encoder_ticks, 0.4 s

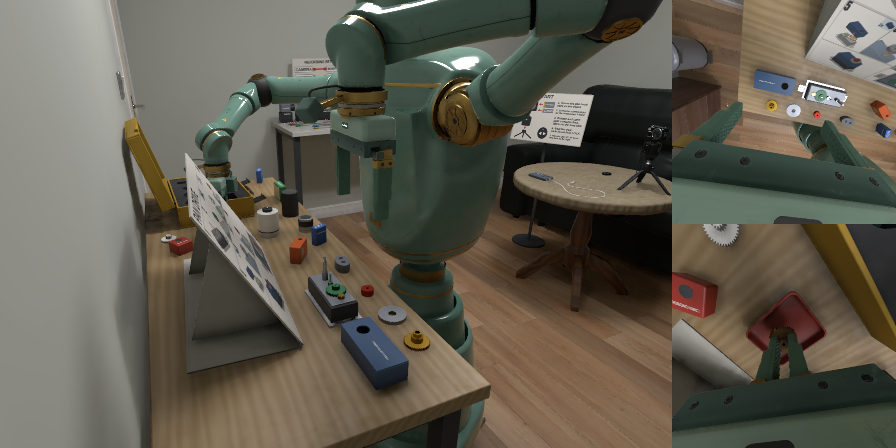R joints 102 46 -113 100 -115 82 -122, 491 -245 53, 0 1 -100, -46 -89 0, 12. L joints 0 122 17 123 148 -93 66, 369 347 275, 0 0 -100, 0 -100 0, 110. Torso joints 302. Base. Camera 632 872 476, -36 -85 -38, -92 40 -1
3208,2572,764,3190,745,2981,660,12,2046,3438,2244,3453,3735,985,2796,110,302,0,0,2048

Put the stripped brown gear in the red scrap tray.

3174,2566,760,3156,740,2948,652,8,2045,3438,2244,3453,3735,985,2796,110,302,0,0,2048
